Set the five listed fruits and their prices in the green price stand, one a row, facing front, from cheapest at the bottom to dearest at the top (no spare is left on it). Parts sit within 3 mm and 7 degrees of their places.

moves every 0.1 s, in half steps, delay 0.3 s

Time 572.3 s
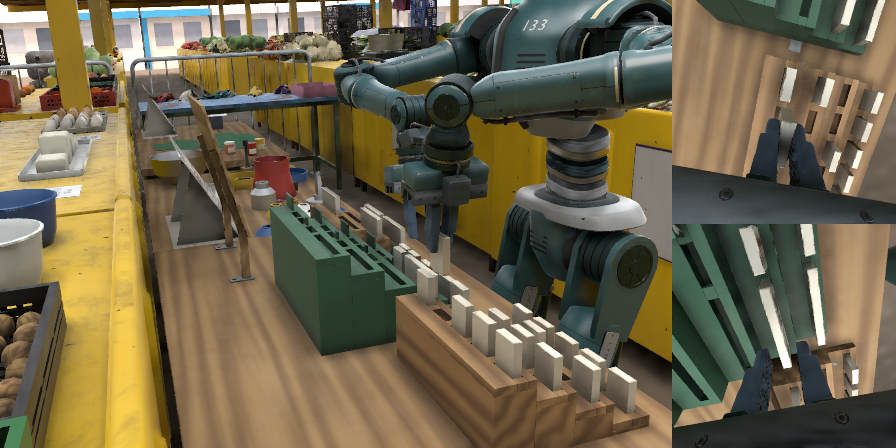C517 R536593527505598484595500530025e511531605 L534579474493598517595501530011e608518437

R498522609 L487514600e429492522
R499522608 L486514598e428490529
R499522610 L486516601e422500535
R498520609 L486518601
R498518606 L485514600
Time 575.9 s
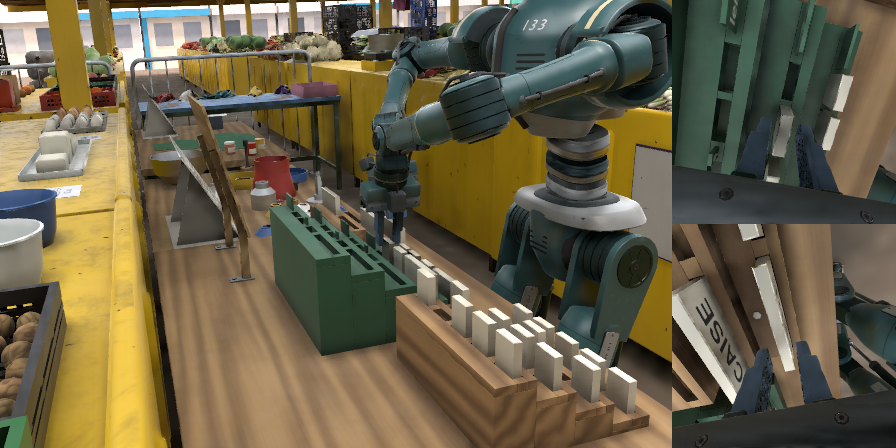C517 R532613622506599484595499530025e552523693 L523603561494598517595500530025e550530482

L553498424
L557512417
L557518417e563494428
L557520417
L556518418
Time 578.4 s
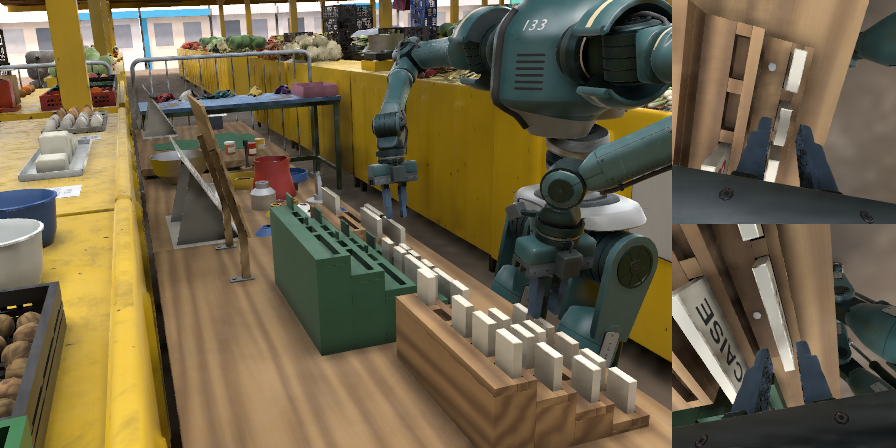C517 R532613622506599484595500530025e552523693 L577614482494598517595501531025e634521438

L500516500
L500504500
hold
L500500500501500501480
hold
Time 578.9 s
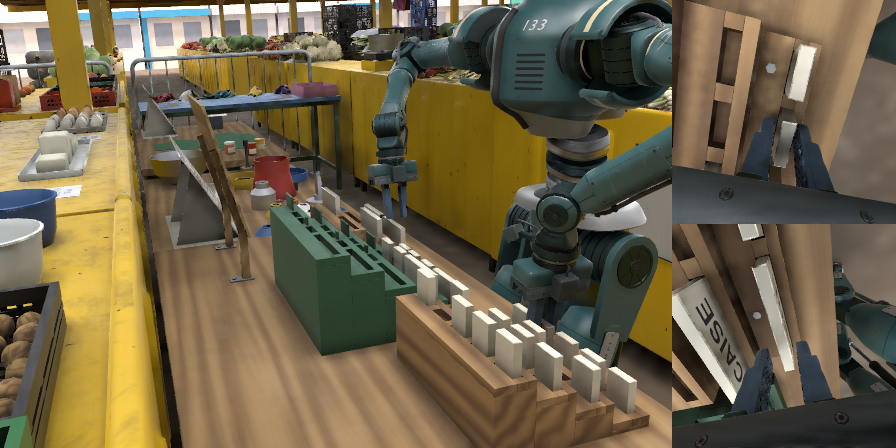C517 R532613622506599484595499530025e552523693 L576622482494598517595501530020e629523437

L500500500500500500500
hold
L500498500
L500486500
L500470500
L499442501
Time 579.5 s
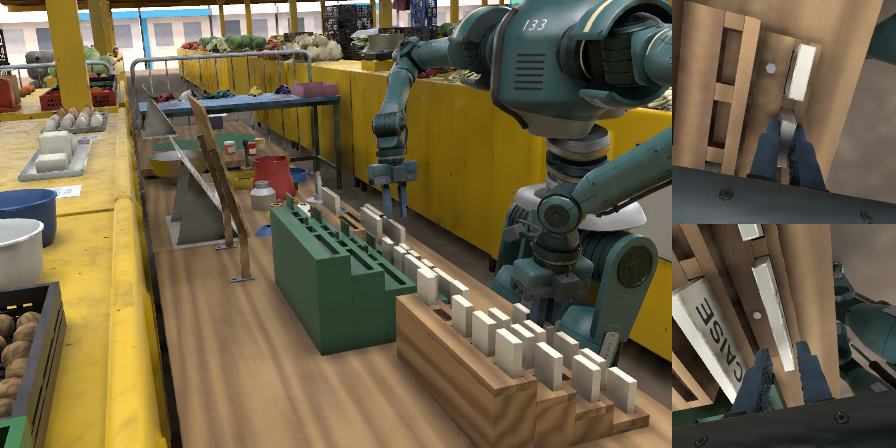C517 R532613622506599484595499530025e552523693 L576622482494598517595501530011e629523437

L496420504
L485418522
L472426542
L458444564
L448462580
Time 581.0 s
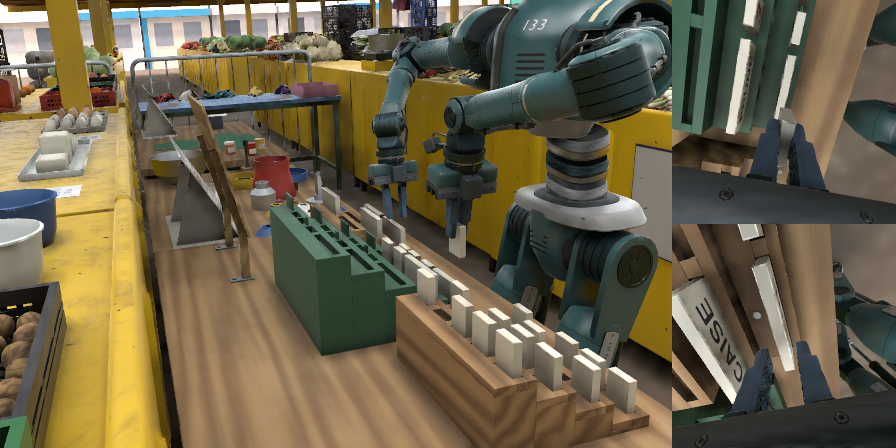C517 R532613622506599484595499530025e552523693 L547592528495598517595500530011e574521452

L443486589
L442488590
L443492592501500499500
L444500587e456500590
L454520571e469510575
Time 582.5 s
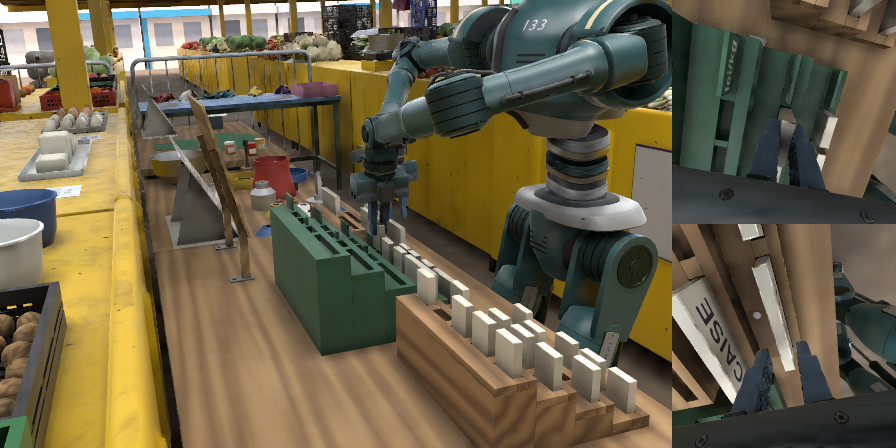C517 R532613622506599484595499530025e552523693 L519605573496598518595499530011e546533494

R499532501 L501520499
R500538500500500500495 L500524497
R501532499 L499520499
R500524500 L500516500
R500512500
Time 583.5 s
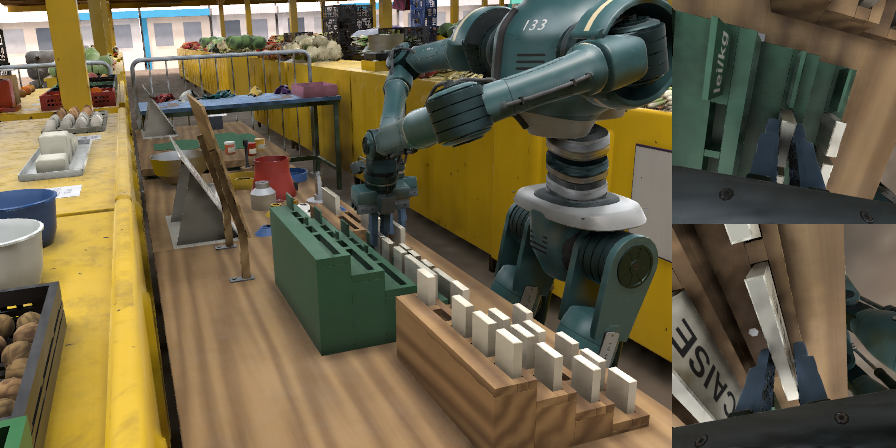C517 R532622622506599484595499530020e548526691 L519611573495598518595499530011e547536495

hold
hold
hold
hold
hold
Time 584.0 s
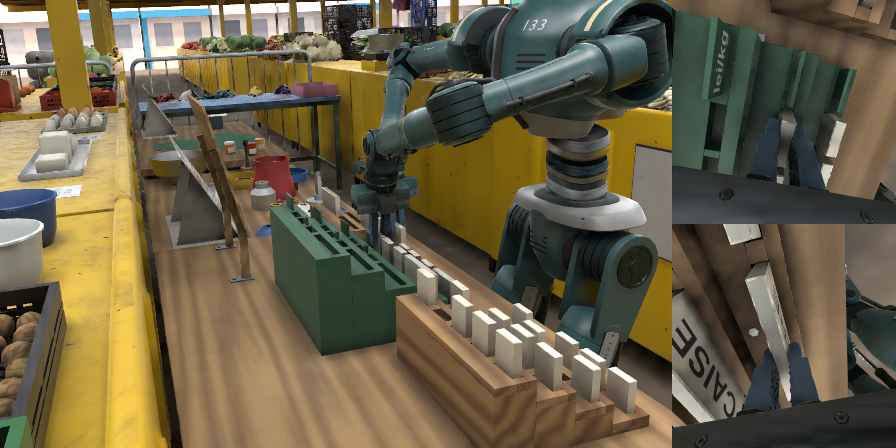C517 R532622622505599484595500530011e548526691 L519611572495598518595499530019e547536495

R500492500 L499492501
R500480500 L499480501
R499456499 L500458500
R499428499 L501434496
R499416483 L505424483
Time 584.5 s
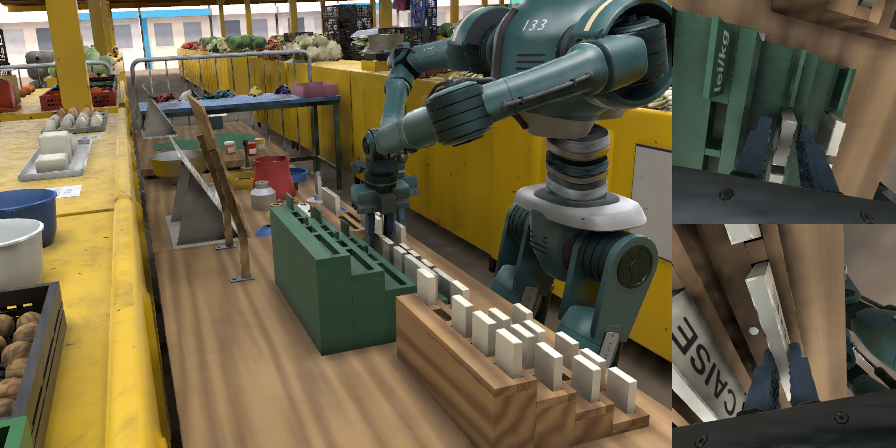C517 R532621622505599484595500530011e548526691 L519610572495598518595499530026e547536495

R497422456 L512432460
R493438428503500500500e436502466 L518450433
R490458407e406506446 L526472412
R490474399e396512424 L530488402
R491482394499500499500e401512415 L532498399
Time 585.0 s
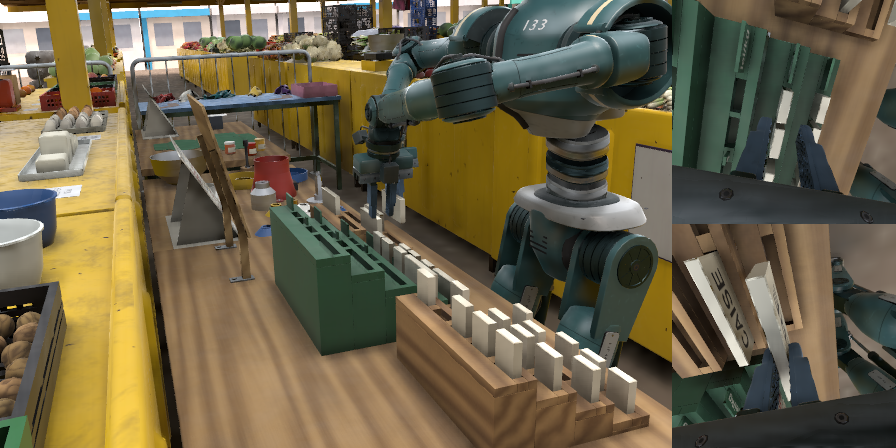C517 R532602616505599484595500530011e552522693 L521593566495598518595499530026e547527488

R490484393e409508406 L532502399
R490484393 L531504398
R488486394500500500500 L531504398
R490484393 L531502398
R490484393 L532502399e585486437
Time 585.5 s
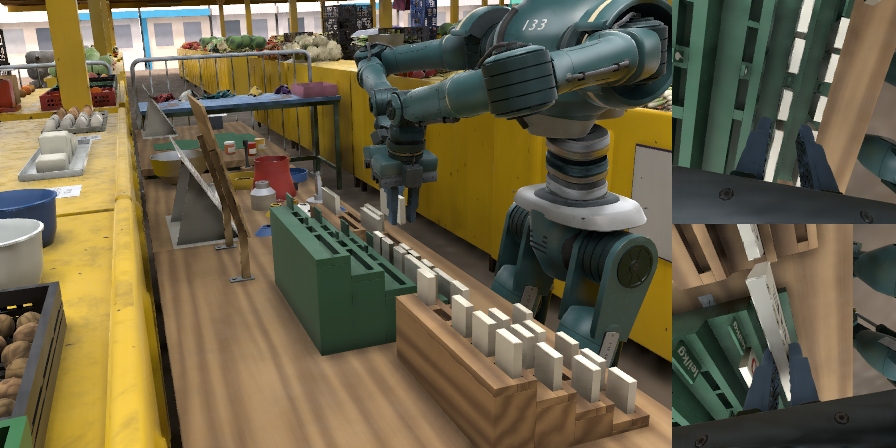C517 R529595584505599484595500530011e521525666 L530591536495598518595500530026e564522460

R490486393e464498394 L532502399
R488486394e474496395 L531502401
R490484393e483494395 L531502398
R490484393 L531502398
R488484392 L532502399
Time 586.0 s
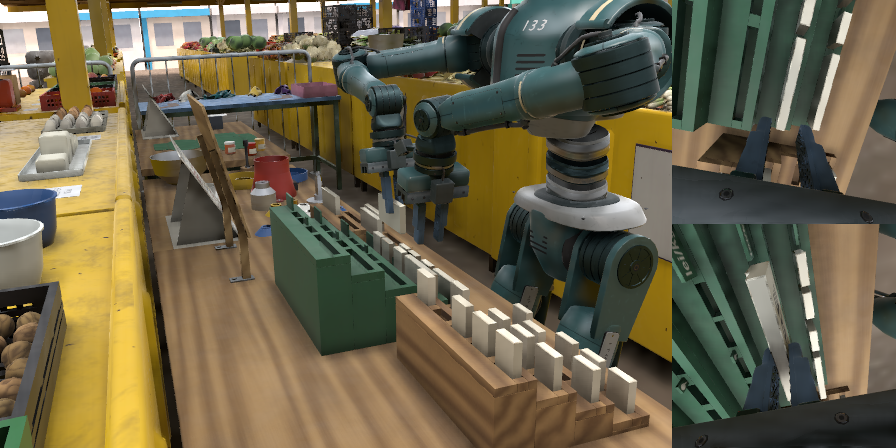C517 R526590554506599484595499530011e509525636 L539591508495598518595500530026e589519443

R488488394 L531502401
R487494393 L529502400499498501500
R489512406 L529502400
R491534427 L532502399499500499500
R494544454 L532502399
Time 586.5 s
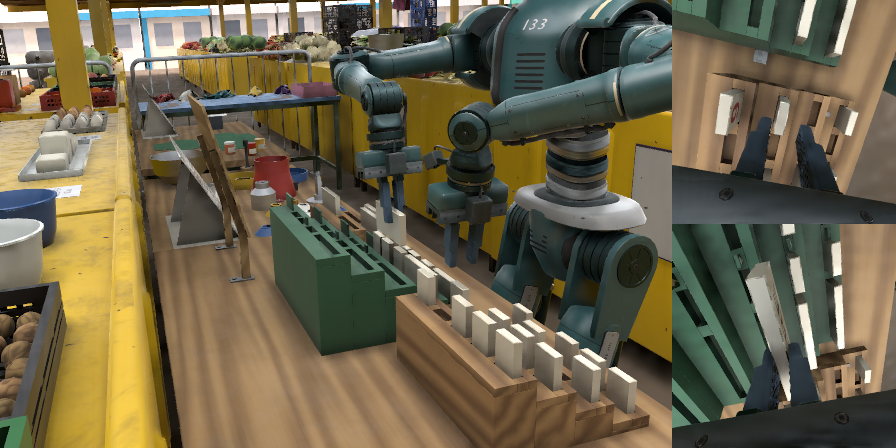C517 R523587524507599484595498530011e510525607 L547592480494598518595501531026e615519437

R496540480 L531502401
R497528497 L529502400
L529502400
R500504503 L530508402
L529516410
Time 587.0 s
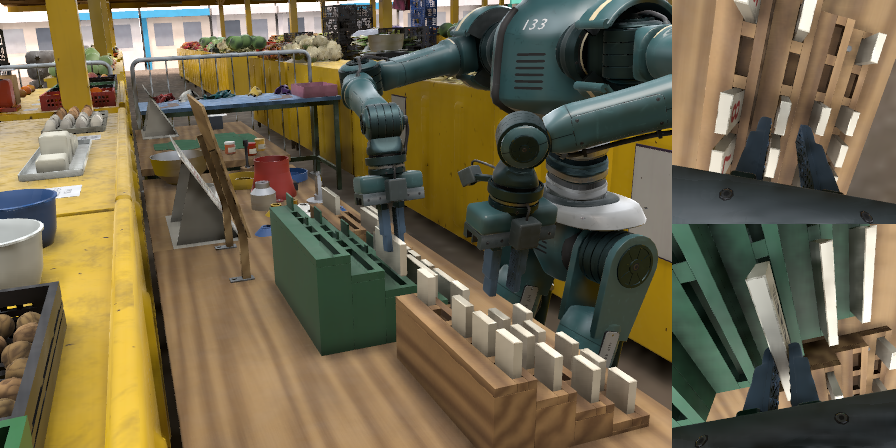C517 R522596513506598484595499530011e514531596 L555592452494598517595501531026e631519437

L521520433
L512522460
L506518484
L501510496
L500502500
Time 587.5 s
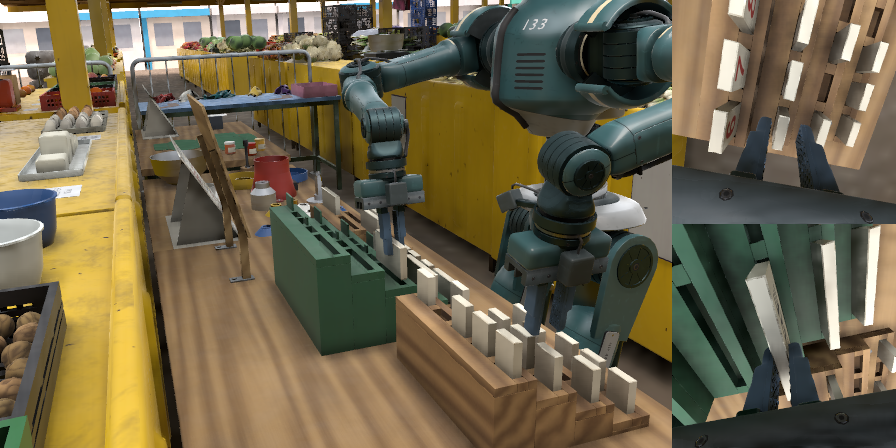C517 R522597513506598484595499530011e514531596 L562596432494598517595501531026e635519438

hold
hold
R497504500 L499508501
R497510500 L499520501
R500518500 L500530500
R503524500 L500534500500500503494
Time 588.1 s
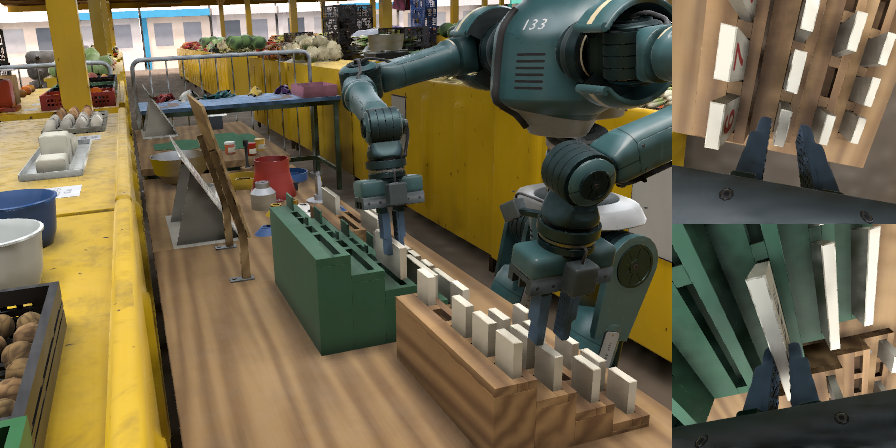C517 R522597513506598484595499530011e514531596 L562598431494598517595501531026e635519438

R501522501 L499532501
R500514500 L500524500500500500500
R499506499 L500512500
hold
hold
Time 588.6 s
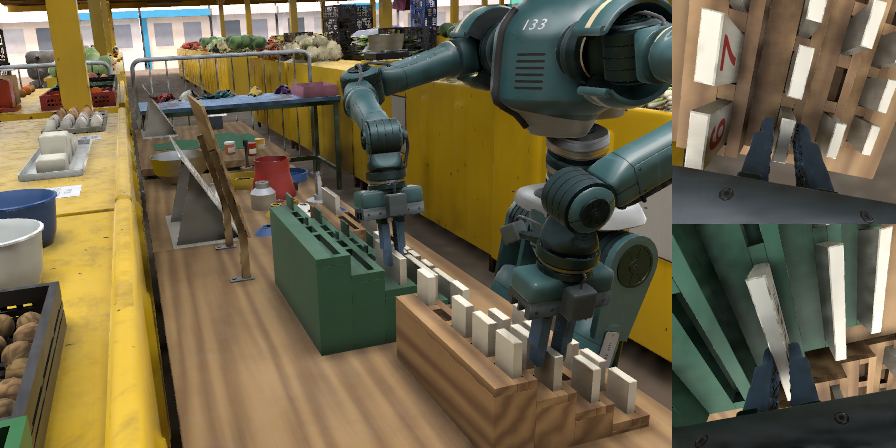C517 R522602513506598484595499530011e515534596 L562606431493598517595502531020e632520437

R500500500500500500514 L500500500500500500480
hold
hold
hold
R500498500 L500498500
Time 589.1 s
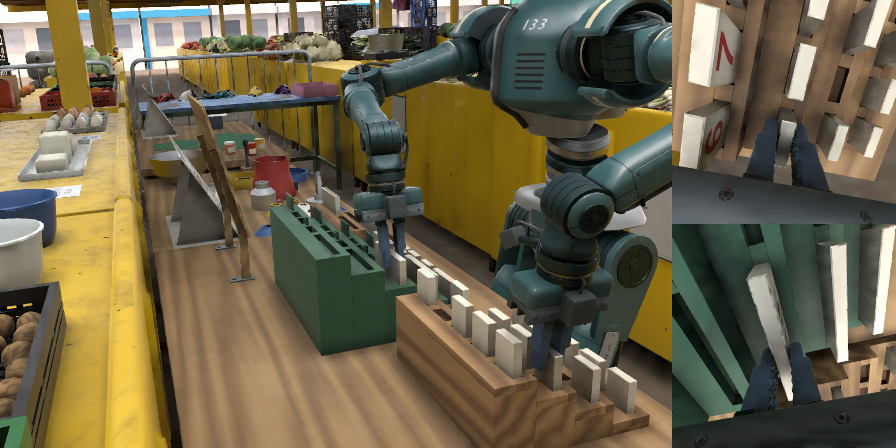C517 R522602513506598484595499530022e515534596 L562607432493598517595501531012e632520437

R500488500 L500486500
R500472500 L500470500
R500446503 L500444500
R499426507 L499422504
R493430529 L490420520
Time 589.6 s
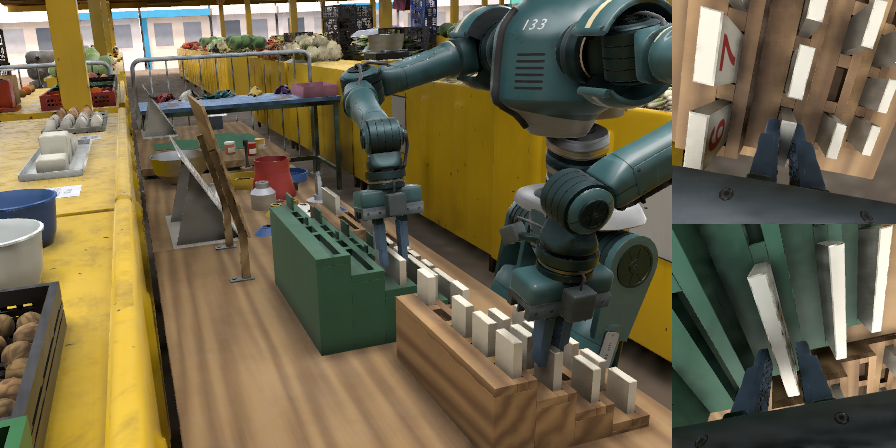C517 R522599513506598484595499530025e514532596 L562603432493598517595501531011e633520438

R490444553 L479430543
R484468577 L469450569
R480488596 L461468587
R479502603 L457484594
R479508603e495500555 L456492595e450492492
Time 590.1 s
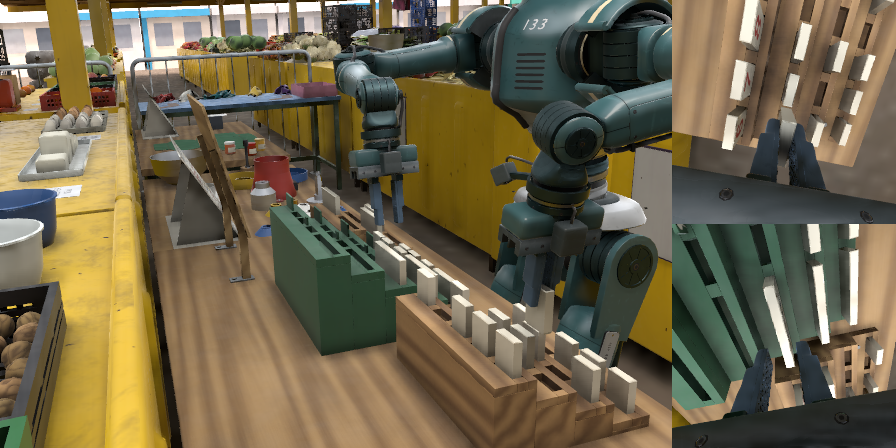C517 R520583524506598483595500530025e509524608 L558585441493598517595501531011e636518438

R482512603e503498600 L456496598
R481512604 L456494595
R481512604 L459496598
R480512601 L458496597
R479512600 L456496595e414492511
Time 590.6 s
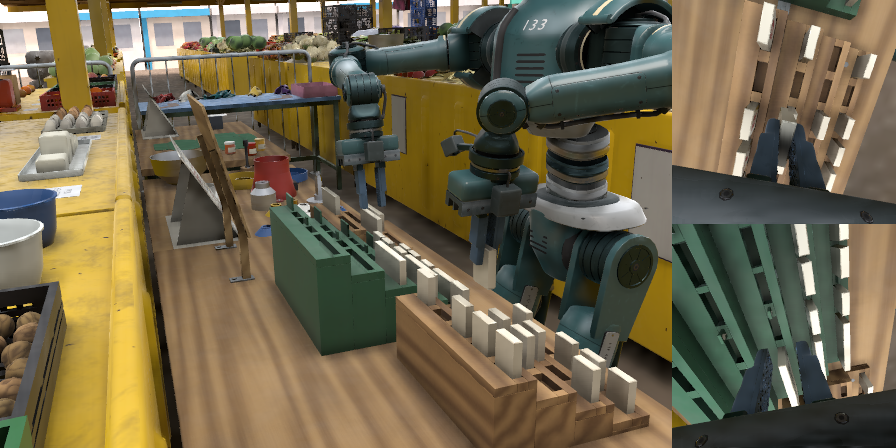C517 R515585550506598484595500530025e508523630 L547582464494598517595501531011e625517437

R478510602 L456496595e410492515
R479510603 L458494597e409492522
R480512601 L458494597
R479510603 L458494597
R478510602 L458496597
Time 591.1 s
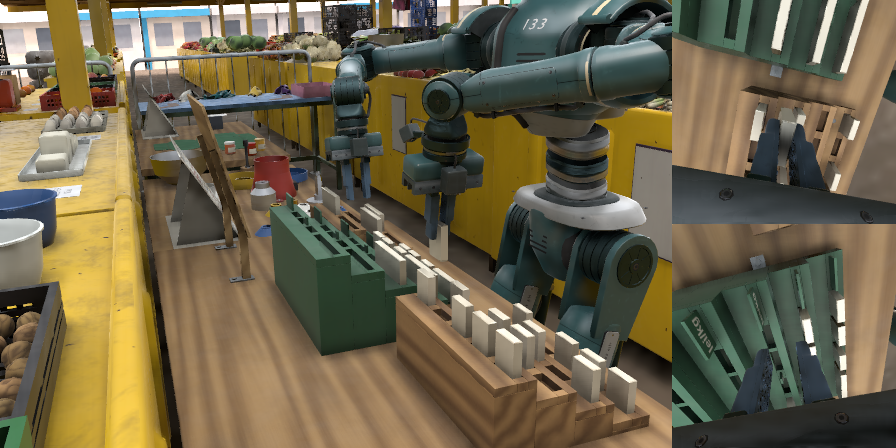C517 R509588578506598483595500530025e516523658 L536581491494598517595500531011e602516438

R479510600 L456496595
R479510600501500501500 L456496595e416496556
R478510602 L458498597e417492567
R479512603e557490544 L459504595
R479512603e555490537 L463518585
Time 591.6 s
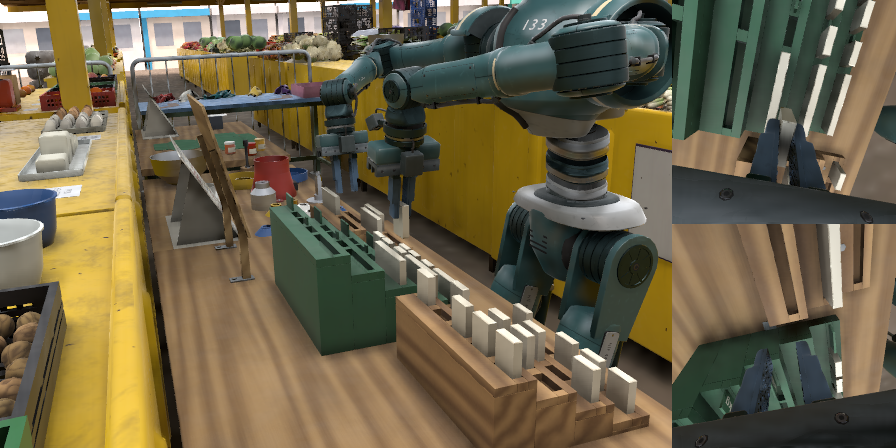C517 R503590606506598483595500530025e532522679 L524580518494598517595500531011e577515449

R479510600e548490530 L468536571
R480514593 L481558545
R482518581 L492570517
R488518557 L499560504
R493516531 L500538500
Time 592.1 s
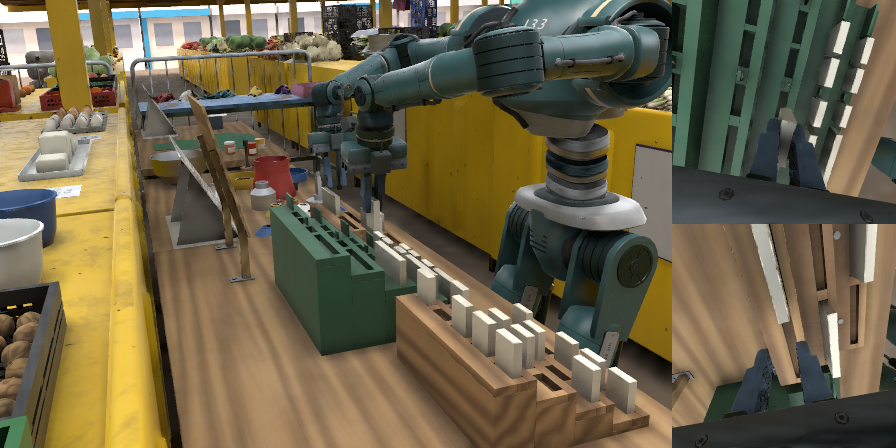C517 R497594637505598483595500530025e549520692 L514587541495598517595500531011e556518470

R496510513 L500518497
R499504504
hold
hold
L500504500
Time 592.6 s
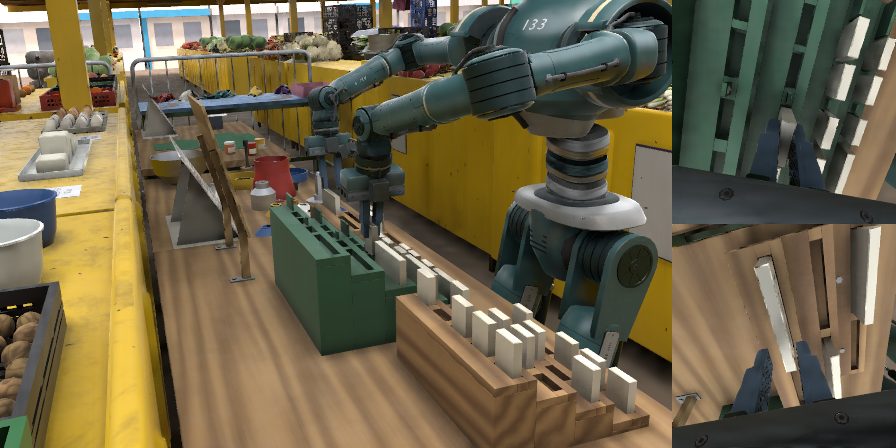C517 R495597645505599484595500530025e552520693 L513596542494598517595500531011e555523471

L500512503500502500500
L501520501
L500524500
L500522500
L500514500500500500515
L500506500
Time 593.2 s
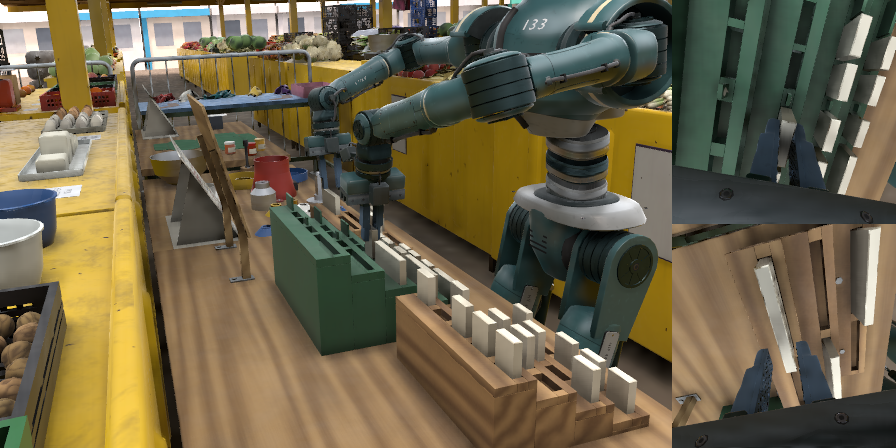C517 R495597645505599484595500530025e552520693 L514599542494598517595500530011e555525471

hold
hold
L500498500
L500488500
L500474500
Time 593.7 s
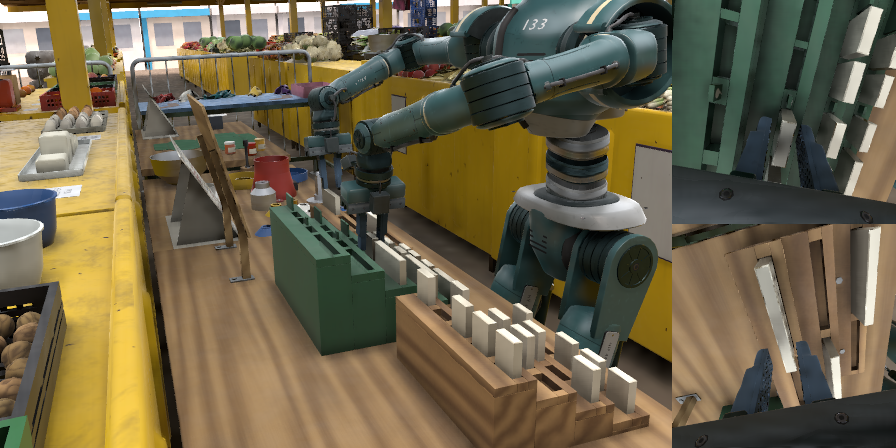C517 R495597645505599484595500530025e552520693 L514602542494598517595500530026e555527472

L500450497
L501432493
L507434474
L515444451
L521466430
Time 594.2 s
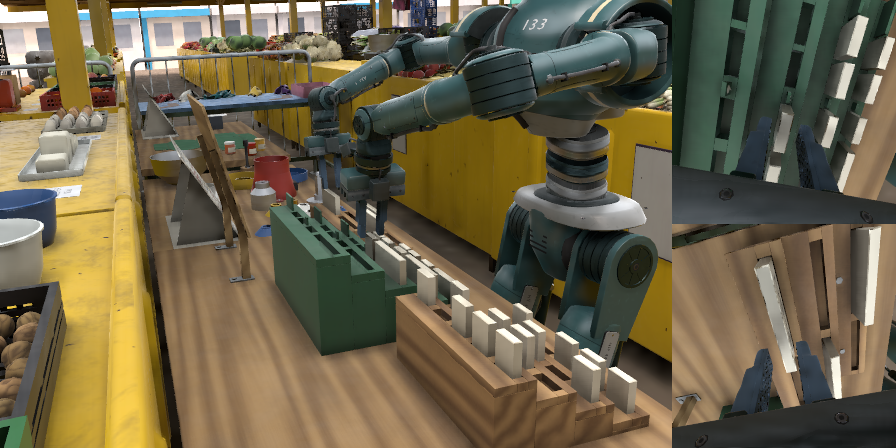C517 R495597645505599484595500530025e552520693 L514592541494598517595501530026e556521470

L526484412
L530498405
L528504404
L528510404
L530510405
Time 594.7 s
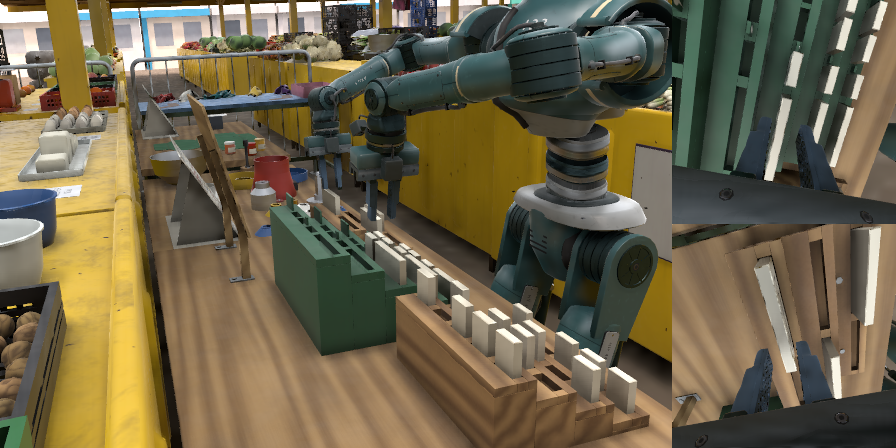C517 R495597645505599484595500530025e552520693 L520583521494598517595501530026e570517454

L530508405e572498460
L528510407e568496467
L526512412
L522514423499498499500
L515516448
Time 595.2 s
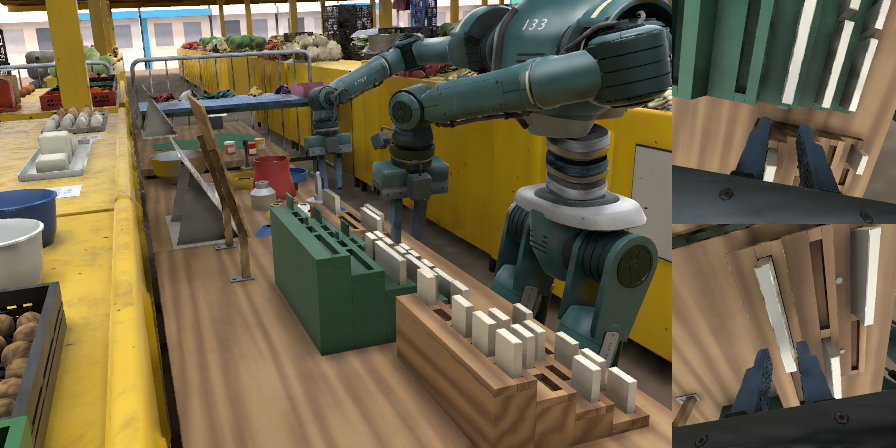C517 R495597645505599484595500530025e552520693 L527586495494598517595501530026e590517442

L509516473
L502510489
hold
L500500500
hold
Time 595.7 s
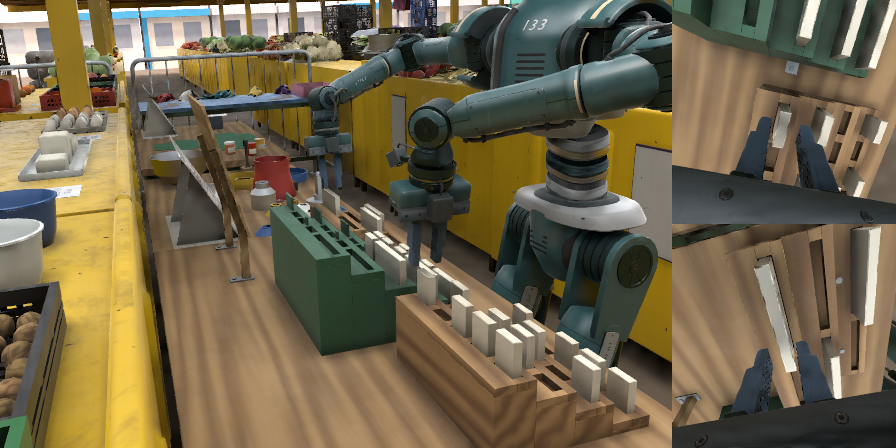C517 R495597645505599484595500530025e552520693 L531590483494598517595500531026e599518439

L500504500
L500524500
L500544500501502501494
L500544500
L500532500500500500500
L500518500
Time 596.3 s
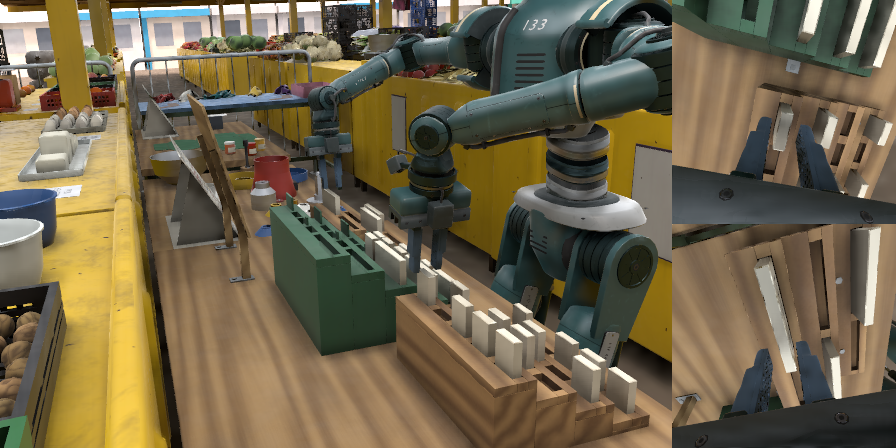C517 R495597645505599484595500530025e552520693 L531595483494598517595501530023e598520439

hold
hold
L501500501500500500480
hold
L500500500
hold
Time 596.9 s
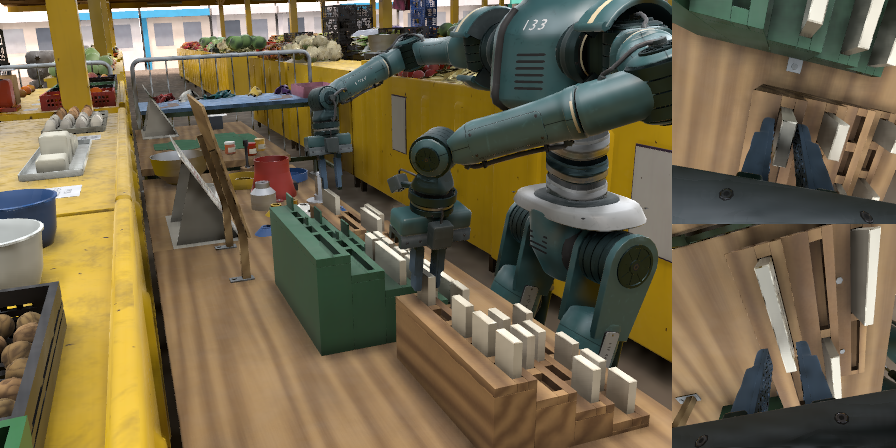C517 R495597645505599484595500530025e552520693 L531599483494598517595501530020e598522440

L500498500
L500486500
L499472501
L497452506
L495436514e499472499
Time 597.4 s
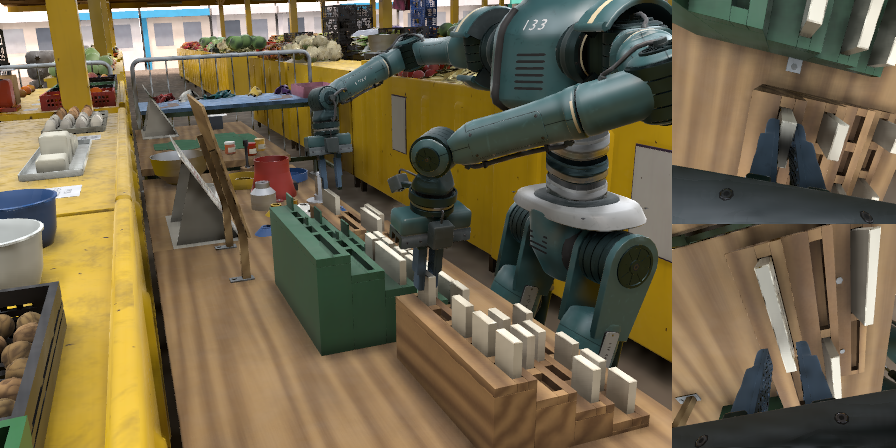C517 R495597645505599484595500530025e552520693 L531599483494598517595501530011e598522440

L488438540
L479450567
L473470586
L470484595
L470494595
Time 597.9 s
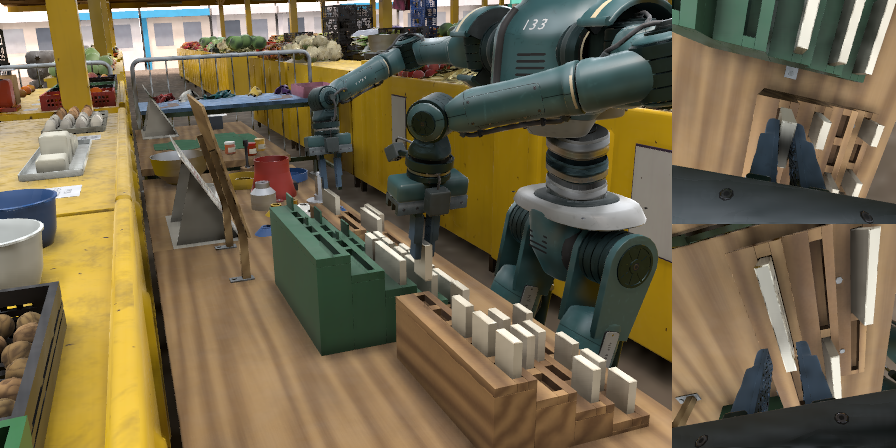C517 R495597645505599484595500530025e552520693 L529585489494598517595501530011e593516441

L470498595e421496547
L470498598e423494552
Re501500501 L470496598e426496557
L470498598e431502561
L470498598e434502569
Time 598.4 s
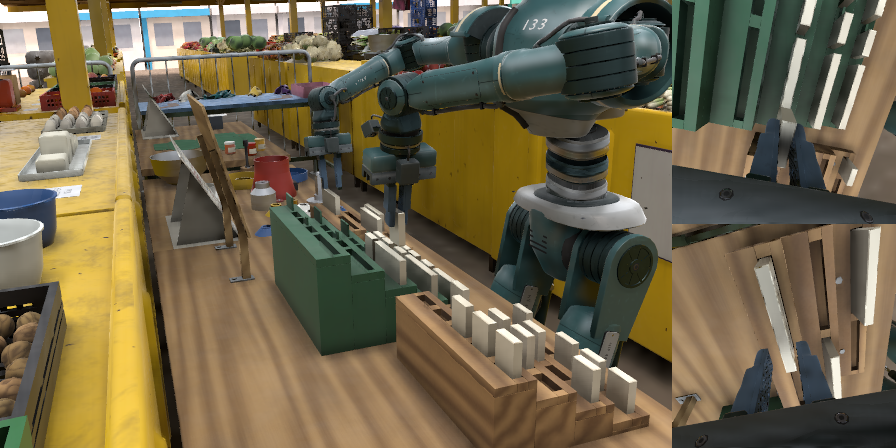C517 R495597645505599484595500530025e552519693 L521581515495598517595500530011e572515452

L470498598e438500574
L472504596e444508576
L473516589e451512574
L478534577e463520567
L484552550e475532551
